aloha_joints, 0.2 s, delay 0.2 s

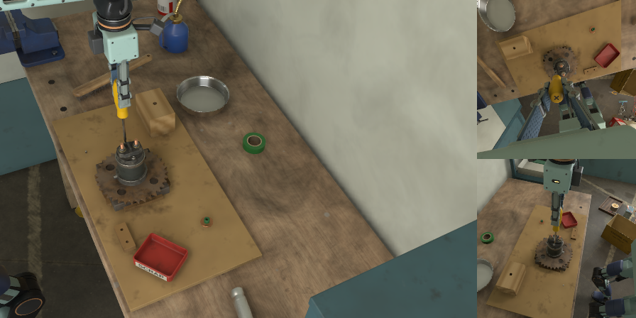R joints -20 10 -10 90 2 80 10, 466 83 289, -1 -1 -100, 0 -100 1, 26. Torso joints 356. Camera 225 -786 1125, 35 55 -76, 89 -46 8
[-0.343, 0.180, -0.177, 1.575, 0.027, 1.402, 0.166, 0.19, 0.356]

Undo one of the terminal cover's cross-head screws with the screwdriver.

[-0.472, 0.179, -0.330, 1.581, 0.059, 1.398, 1.043, 0.00, 0.355]
